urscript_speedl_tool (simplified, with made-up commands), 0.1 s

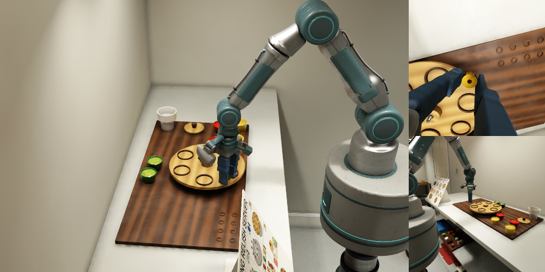R 61 1072 1440, -4 100 -5, -59 -7 -81, 29. Base. Camera 2026, 0 53 85, 100 0 0

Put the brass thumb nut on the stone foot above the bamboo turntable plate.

speedl(in_tool([-0.153, -0.107, -0.068, -0.01, 0.07, -0.67]), a=5)
rq_move(255)
set_base([0.000, 0.000, 0.00])
